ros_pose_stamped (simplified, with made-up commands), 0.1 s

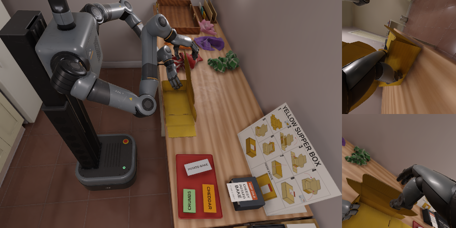R 550 58 1155, 22 1 -98, 98 1 22, 60, tips 17 8 123, 27 85 125, 6 85 125, -16 85 121. L 542 158 857, 53 -20 -83, 10 98 -18, 4, tips 17 -49 122, 26 -69 124, 6 -68 123, -14 -67 120. Base. Camera 368 -780 1743, 10 62 -78, 99 -8 6
right_pose: {position: {x: 0.5503, y: 0.0577, z: 1.1550}, orientation: {x: 0.698, y: 0.708, z: 0.081, w: 0.074}}
right_gripper: {position: 0.0599}
right_thumb: {thumb_x: 0.0166, thumb_y: 0.0083, thumb_z: 0.1234}
right_index: {index_x: 0.0270, index_y: 0.0846, index_z: 0.1249}
right_middle: {middle_x: 0.0056, middle_y: 0.0848, middle_z: 0.1246}
right_ring: {ring_x: -0.0160, ring_y: 0.0851, ring_z: 0.1210}
left_pose: {position: {x: 0.5416, y: 0.1580, z: 0.8573}, orientation: {x: 0.024, y: 0.955, z: -0.100, w: 0.278}}
left_gripper: {position: 0.0036}
left_thumb: {thumb_x: 0.0174, thumb_y: -0.0486, thumb_z: 0.1218}
left_index: {index_x: 0.0256, index_y: -0.0691, index_z: 0.1239}
left_middle: {middle_x: 0.0056, middle_y: -0.0683, middle_z: 0.1227}
left_ring: {ring_x: -0.0144, ring_y: -0.0668, ring_z: 0.1204}
base: {forward: 0.0000, left: 0.0000, turn_left: 0.000}

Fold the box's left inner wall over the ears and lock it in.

right_pose: {position: {x: 0.5305, y: 0.0471, z: 1.1498}, orientation: {x: 0.679, y: 0.726, z: 0.082, w: 0.072}}
right_gripper: {position: 0.0563}
right_thumb: {thumb_x: 0.0166, thumb_y: 0.0123, thumb_z: 0.1235}
right_index: {index_x: 0.0270, index_y: 0.0826, index_z: 0.1249}
right_middle: {middle_x: 0.0056, middle_y: 0.0818, middle_z: 0.1246}
right_ring: {ring_x: -0.0160, ring_y: 0.0821, ring_z: 0.1210}
left_pose: {position: {x: 0.5417, y: 0.1570, z: 0.8569}, orientation: {x: 0.027, y: 0.957, z: -0.091, w: 0.275}}
left_gripper: {position: 0.0000}
left_thumb: {thumb_x: 0.0198, thumb_y: -0.0656, thumb_z: 0.1138}
left_index: {index_x: 0.0255, index_y: -0.0580, index_z: 0.1208}
left_middle: {middle_x: 0.0056, middle_y: -0.0618, middle_z: 0.1201}
left_ring: {ring_x: -0.0145, ring_y: -0.0612, ring_z: 0.1191}
